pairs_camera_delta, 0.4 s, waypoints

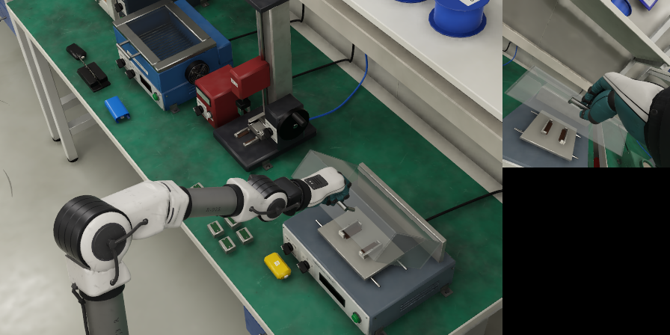R 179 67 1797, 38 45 81, 74 -67 2, 0, tips 15 40 124, 24 55 125, 6 55 124, -10 42 57. Camera 1701, -7 -67 -74

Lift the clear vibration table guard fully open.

position x=+57 y=-74 z=-20 rotation rx=-1.7 ry=-1.9 rz=+1.7 grip=+4 thumb thumb_x=+0 thumb_y=-3 thumb_z=+1 index index_x=+0 index_y=+1 index_z=+1 middle middle_x=+0 middle_y=+1 middle_z=+0 ring ring_x=+0 ring_y=-2 ring_z=+9
